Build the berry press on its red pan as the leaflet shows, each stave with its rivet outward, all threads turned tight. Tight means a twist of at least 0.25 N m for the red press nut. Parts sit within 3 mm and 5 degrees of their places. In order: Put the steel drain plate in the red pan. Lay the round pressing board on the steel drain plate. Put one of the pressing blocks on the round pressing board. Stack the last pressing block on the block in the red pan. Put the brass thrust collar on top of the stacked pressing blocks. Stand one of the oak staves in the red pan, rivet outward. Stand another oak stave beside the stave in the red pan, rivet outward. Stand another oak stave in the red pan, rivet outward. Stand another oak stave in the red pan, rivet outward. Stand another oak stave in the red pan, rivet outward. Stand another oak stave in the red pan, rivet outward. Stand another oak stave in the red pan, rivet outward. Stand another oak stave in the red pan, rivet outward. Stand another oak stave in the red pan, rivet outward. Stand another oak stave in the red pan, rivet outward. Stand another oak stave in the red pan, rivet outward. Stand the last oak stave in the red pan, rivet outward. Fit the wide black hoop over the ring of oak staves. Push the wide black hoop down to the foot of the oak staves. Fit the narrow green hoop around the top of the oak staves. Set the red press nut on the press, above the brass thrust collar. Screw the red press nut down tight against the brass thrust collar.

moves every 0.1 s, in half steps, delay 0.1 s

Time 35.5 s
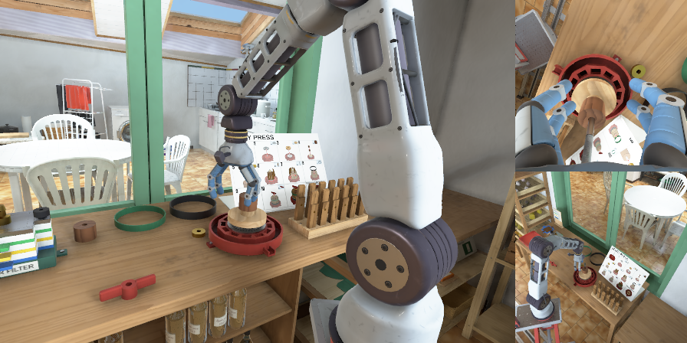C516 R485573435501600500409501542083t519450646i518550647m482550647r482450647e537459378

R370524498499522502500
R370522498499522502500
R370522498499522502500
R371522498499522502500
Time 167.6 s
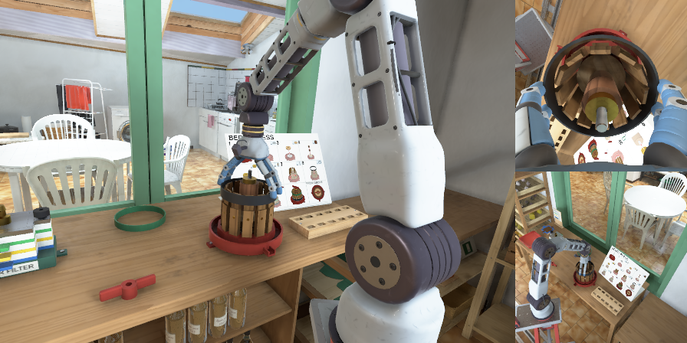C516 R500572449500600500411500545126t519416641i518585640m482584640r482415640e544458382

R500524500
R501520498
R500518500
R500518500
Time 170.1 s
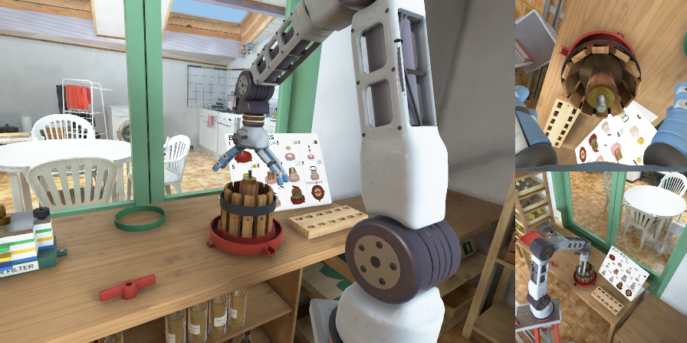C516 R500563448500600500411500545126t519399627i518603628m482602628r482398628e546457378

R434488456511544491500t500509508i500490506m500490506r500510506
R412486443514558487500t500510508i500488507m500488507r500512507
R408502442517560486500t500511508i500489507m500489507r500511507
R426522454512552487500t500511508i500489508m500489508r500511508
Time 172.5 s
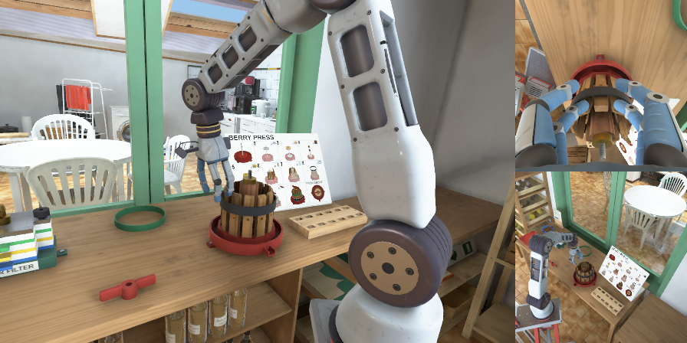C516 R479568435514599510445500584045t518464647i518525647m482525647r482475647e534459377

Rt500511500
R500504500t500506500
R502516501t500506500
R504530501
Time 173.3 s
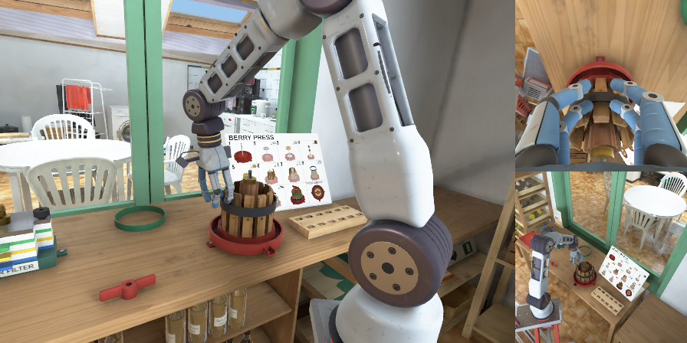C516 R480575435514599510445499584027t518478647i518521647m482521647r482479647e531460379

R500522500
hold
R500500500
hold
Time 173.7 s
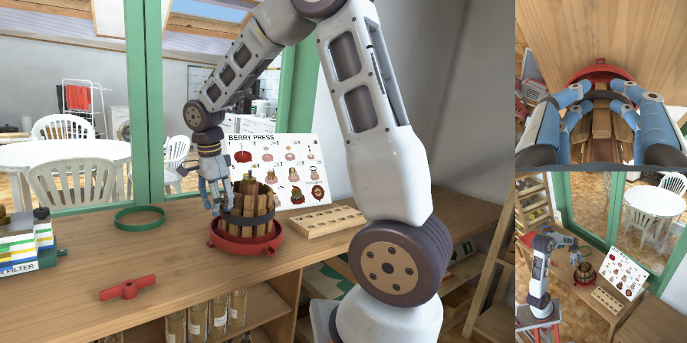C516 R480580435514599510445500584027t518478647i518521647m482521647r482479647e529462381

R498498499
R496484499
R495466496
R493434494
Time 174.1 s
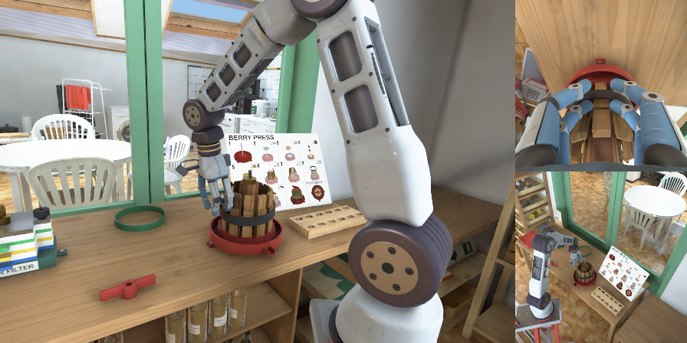C516 R480578435514599510445500584027t518478647i518521647m482522647r482479647e530461379

R495406496
R512390508497500503500
R535394525494500507500
R568422545490502514500
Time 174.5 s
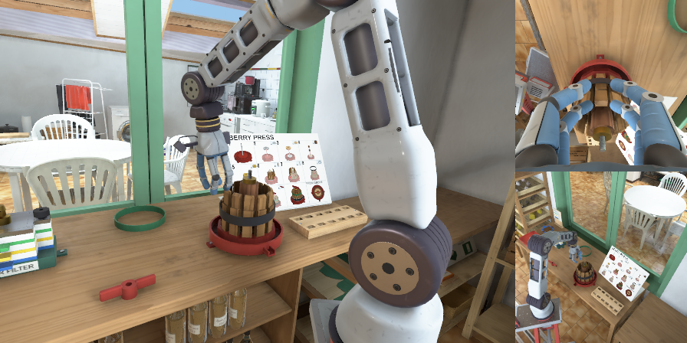C516 R481559436512599509445500583027t518478647i518521647m482522647r482479647e539457374

R591458560487500517500
R607484568486500521500
R609496571486500521500
R610502572488500521500
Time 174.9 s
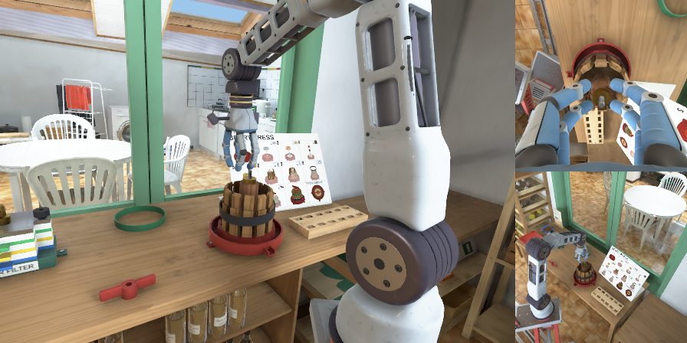C516 R499551447499600499445500584027t518478647i518521647m482522647r482479647e549455375

R607514570486500521500
R593542560488500519500
R570574545490500514500
R536592521496500507500
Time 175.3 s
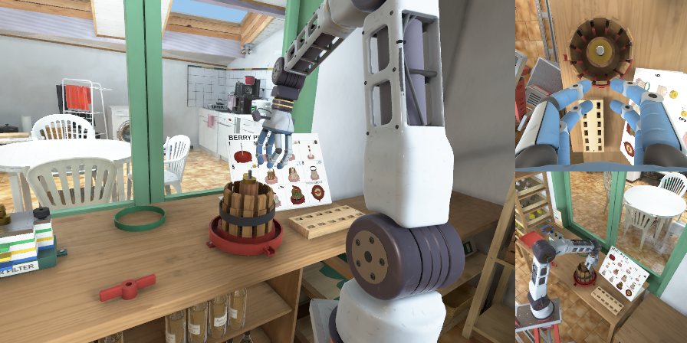C516 R519556461484598490445500584027t518478647i518521647m482522647r482479647e554458385

R508590507
R497572497500500500500
R497554497
R498542499
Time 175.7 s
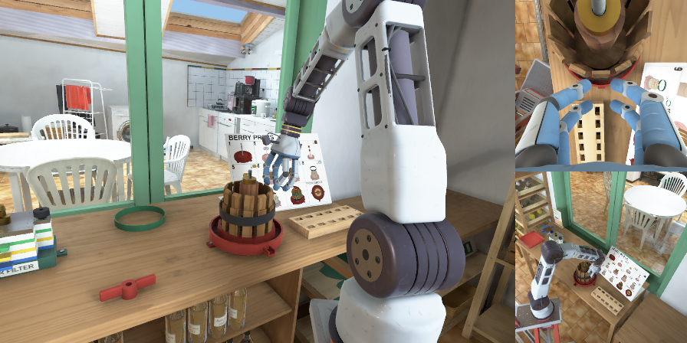C516 R521573462482598488445500584027t518478647i518521647m482522647r482479647e552461393

R500540500
R502540501
R501542498
R499542498i500501500
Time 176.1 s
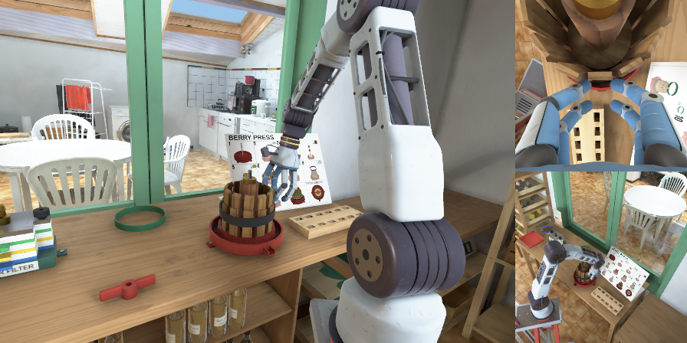C516 R521581462482598489445500584026t518478647i518521646m482522647r482479647e551463397

R499534498
R499524498
Ri500502501
hold
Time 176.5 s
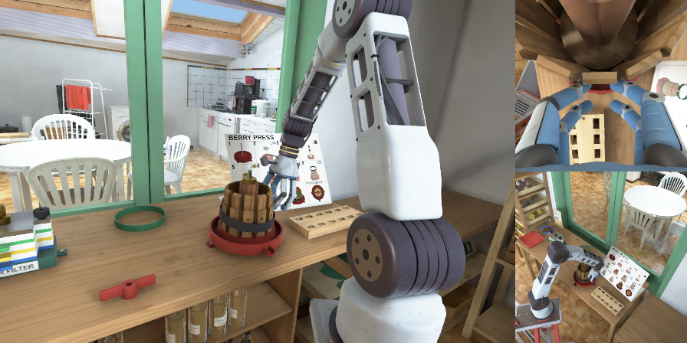C516 R521586462482598489446500584026t518478647i518521645m482522647r482479647e551464399

Ri500502502
R501502498i500503502
R502490499
R504470501i500503502
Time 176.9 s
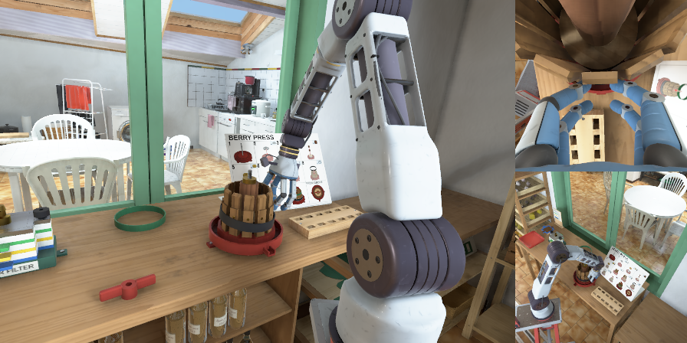C516 R521586462482598489446500584026t518478647i518521646m482522647r482479647e551464399

R507432506i500501501
R508396507i500499500
R498374499501500498500i500498499
R482372489503500497500
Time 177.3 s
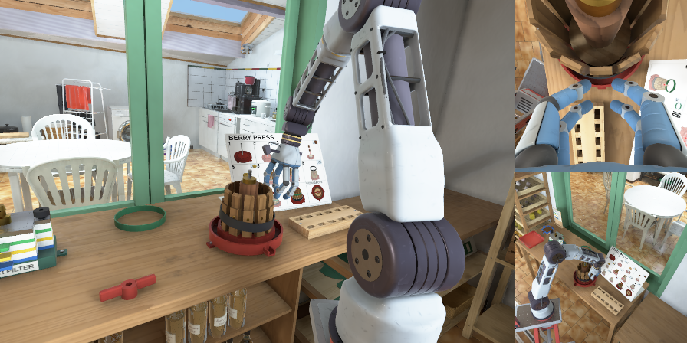C516 R522570463482598489446500584028t518478647i518523647m482522647r482479647e553459390

R449396467507500490500
R416430444511500482500
R389466430513500477500
R382488424515500477500
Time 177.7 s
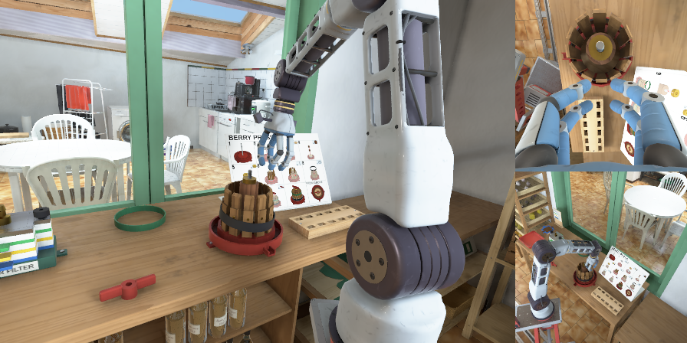C516 R510552455491599495445500584027t518478647i518522647m482522647r482479647e551456376

R380502424515500477500
R382508424515500477500
R398540435512500481500
R421578448511500484500
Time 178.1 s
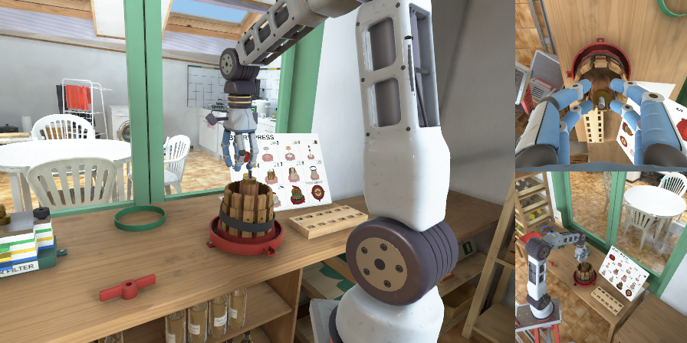C516 R487552440509599506445500584027t518478647i518522647m482522647r482479647e542456373

R456608471507500492500
R486616490
R503596503500500500500
R507572504
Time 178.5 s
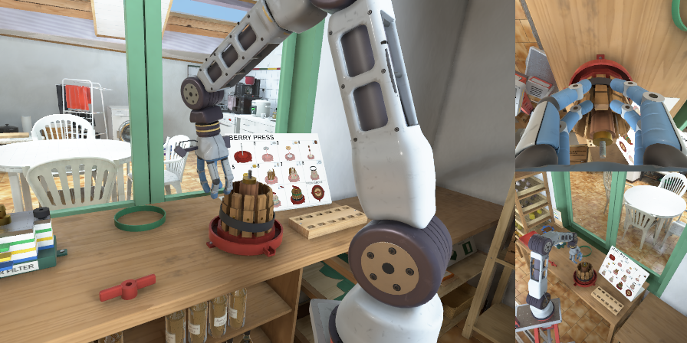C516 R479571435514598510445500584027t518478647i518522647m482522647r482479647e533460377

R504552501
R502546501
R500546500
R500544500
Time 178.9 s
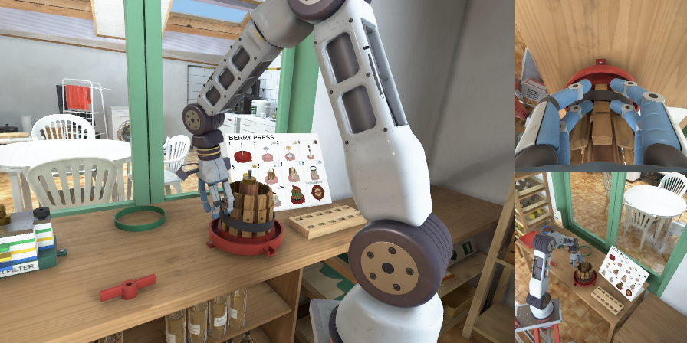C516 R480584435515598510445500584027t518478647i518522647m482521646r482479647e527463383

R500542500
R500536500
R500524500
hold
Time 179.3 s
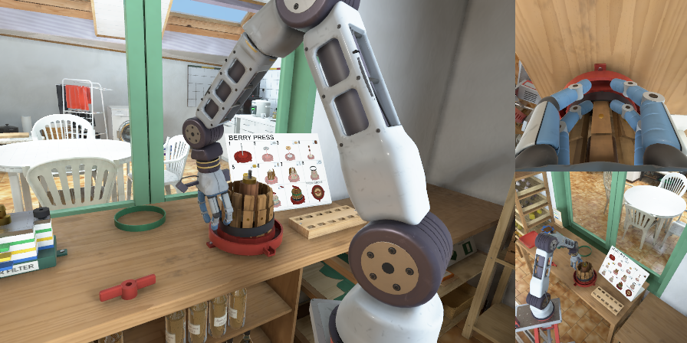C516 R480590435515598510445499584027t518478647i518522647m482522646r482479646e524465385

Rr500499501
Rm500500502
hold
R499506498r500500502
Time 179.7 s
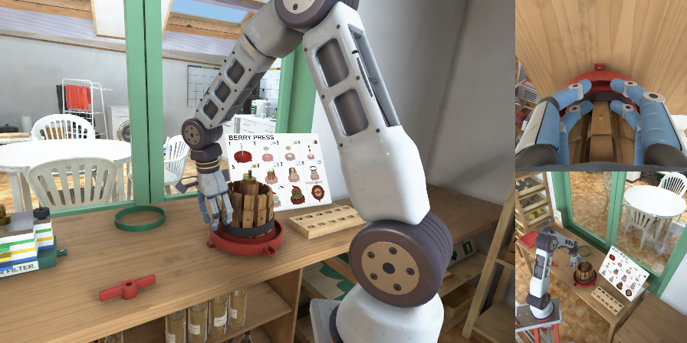C516 R480591436515598511445499584027t518478647i518522647m482521645r482478645e524465385

R497488495
R493450494m500501502r500500502
R493406496
R495376496m500500499r500500499
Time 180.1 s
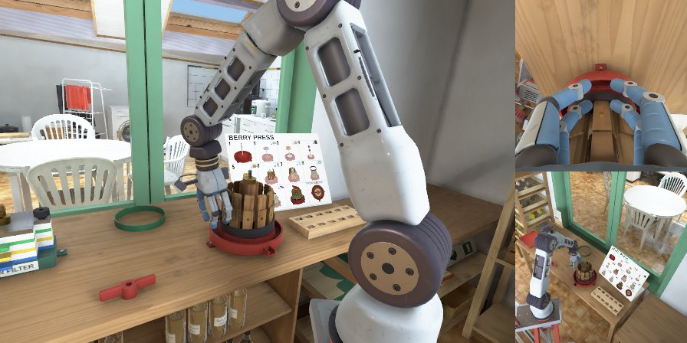C516 R479584435515598510445500584027t518478647i518522647m482522648r482478648e528462381

R498366499
R521374514496500505500r500500499
R551390533493500510500
R583426553487502515500
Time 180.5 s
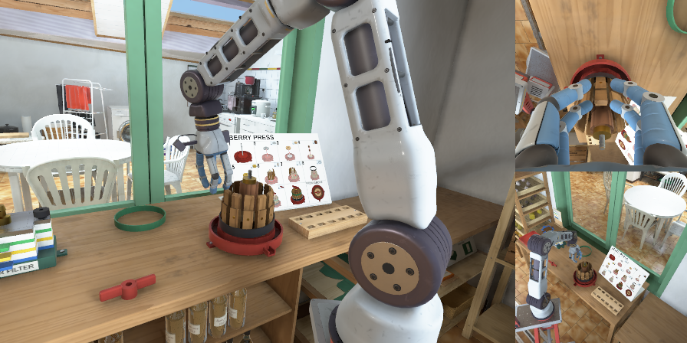C516 R481558436512599509445499583027t518478647i518522647m482522646r482478646e540457373

R602464565486500519500
R614490575485500523500
R618498576485500525500
R615514577485500523500
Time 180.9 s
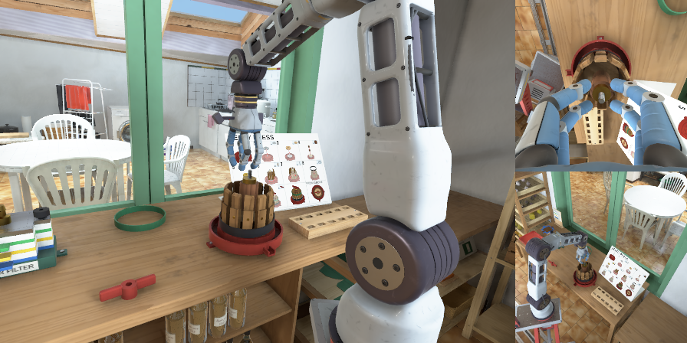C516 R501551449497600499445500584027t518478647i518522647m482522646r482478646e550455375

R610532572486500521500
R583568553489500516500
R547604530493500510500
R516618511
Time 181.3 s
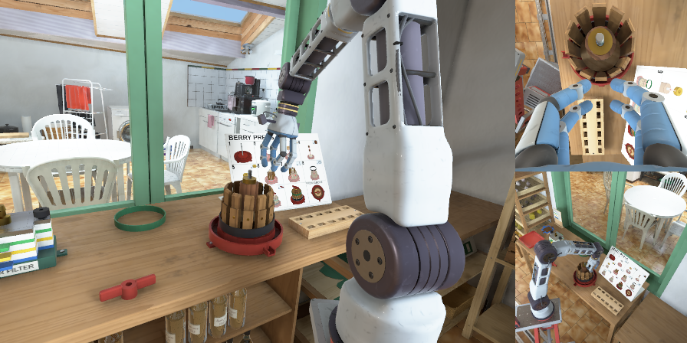C516 R521560462483598489446500584027t518478647i518522647m482522646r482478646e554459388

R500608500
R493588496
R495572496
R499558498
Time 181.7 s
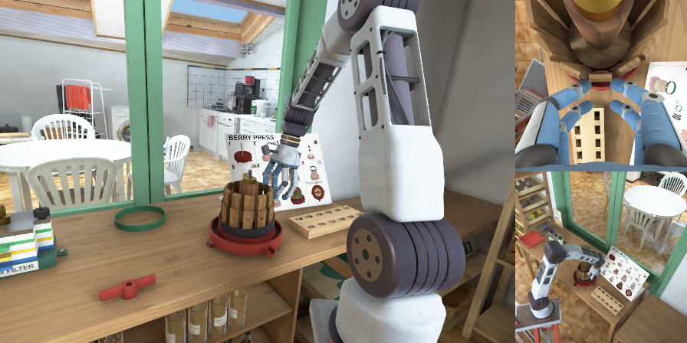C516 R521581462482598488445500584027t518478647i518522647m482522646r482478646e551463397

R501548498
R500542500
R500538500
R501528498
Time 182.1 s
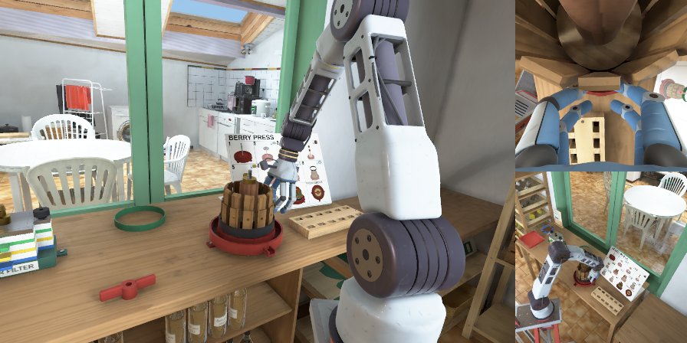C516 R521590462482598489446500584026t518479647i518521646m482522646r482478646e550465402

Rt500499500
R499520498
Ri500500502
R499518498i500500502m500498500r500502500
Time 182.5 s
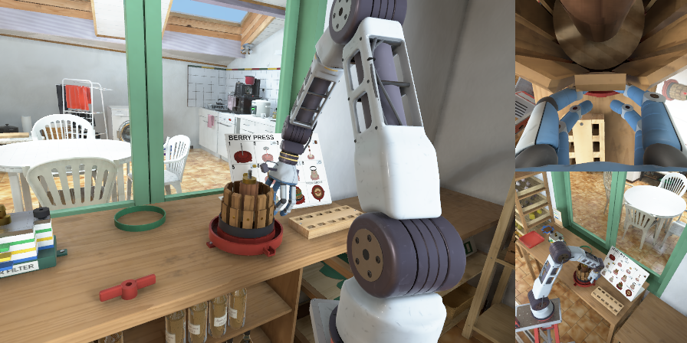C516 R521591462481598488445500584026t519479646i518521645m482522646r482478646e550465402

R501508498i500501501
R504492499m500500499r500500499
R508458502t500498501i500502501m500502500r500498500
R509414505m500503500r500497500
